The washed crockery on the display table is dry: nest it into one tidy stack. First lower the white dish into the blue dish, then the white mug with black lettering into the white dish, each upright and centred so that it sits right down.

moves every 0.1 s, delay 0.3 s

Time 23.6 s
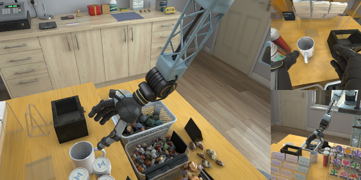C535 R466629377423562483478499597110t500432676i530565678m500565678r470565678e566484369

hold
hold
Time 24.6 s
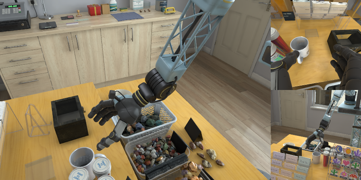C535 R466630377423561483477499597110t500432676i530565678m500565678r470565678e566484369

R497499498499483500500
R496499499500482500500
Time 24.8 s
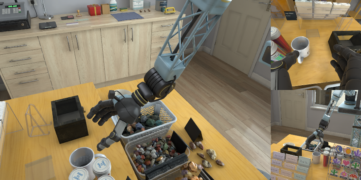C535 R465630377424561479472499596110t500432676i530565678m500565678r470565678e565484372

R497499498500481500500
R497499498500481500500
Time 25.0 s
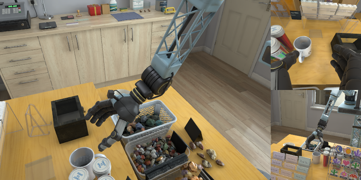C535 R465630376426561471462499593110t500432676i530565678m500565678r470565678e563484377

R497500499499481500500
R497500499499482500500
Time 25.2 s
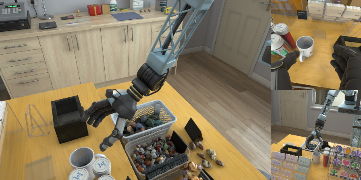C535 R464630375431561462451499587110t500432676i530566678m500565678r470565678e562485384

R496499498500482500500e493514513
R496499496500482500500e493516508
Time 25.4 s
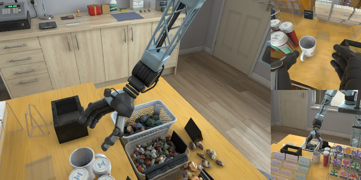C535 R463630374437561453439498579110t500432676i530566678m500565678r470565678e560486389

R497500497500483500500
R497500498500486500500
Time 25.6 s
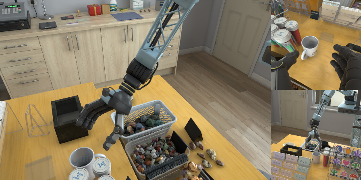C535 R463630374443561444429499571110t500432676i530566678m500565678r470565678e558489394

R498500498500490500500
R498499497500494500500
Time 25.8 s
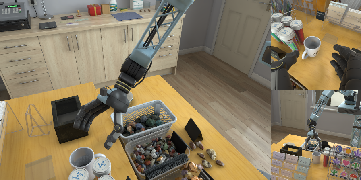C535 R462630372452561438420499561110t500432676i530566678m500565678r470565678e557492395

hold
hold
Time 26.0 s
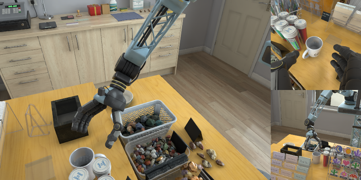C535 R462630372459561433414499551110t500432676i530566678m500565678r470565678e556495397

hold
hold
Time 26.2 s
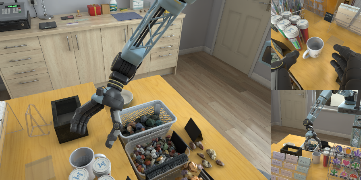C535 R461630371462562431412499547110t500432676i530566678m500565678r470565678e555497397

hold
R500499499
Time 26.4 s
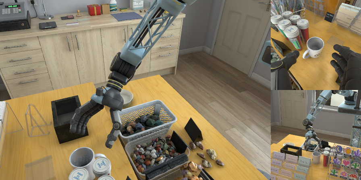C535 R461630371463562431412499547110t500432676i530566678m500565678r470565678e555497397

hold
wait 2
R498507492
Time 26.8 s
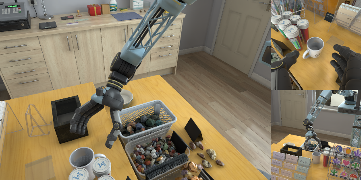C535 R461630371462561431412499547110t500432676i530566678m500565678r470565678e555497397

R496514483t500503500i500498500m500498500r500498500
R493520477t500506500i500495500m500495500r500495500
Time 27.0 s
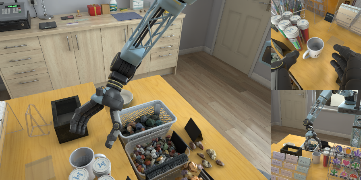C535 R461630371462561431412499547110t500432676i530566678m500565678r470565678e555497397

R491520476t500509500i500491500m500492500r500491500e496521489
R491520478t500510500i500489500m500490500r500489500e496523488
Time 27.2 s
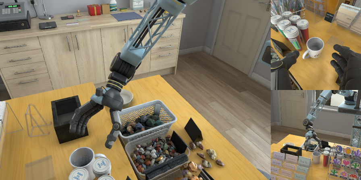C535 R461631370462561431412499547110t500432676i530566678m500565678r470565678e555498397

R491518480t500508500i500489500m500489500r500489500e496522490
R492513484t500506500i500489500m500488500r500489500e497517492
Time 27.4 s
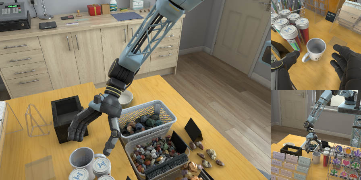C535 R459635365463561431412499547106t500434676i530564678m500564678r470563678e554502395

R495508489t500505500i500489500m500488500r500488500e498511495
R498503495t500506500i500488500m500501500r500489500e498507498
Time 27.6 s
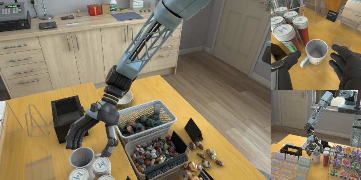C535 R457640360463562430411499547095t500440676i530558678m500558678r470557678e553507392

R500502498t500507500i500495500r500495500e500502499
Rt500499500i500501500m500499500r500501500e500500501
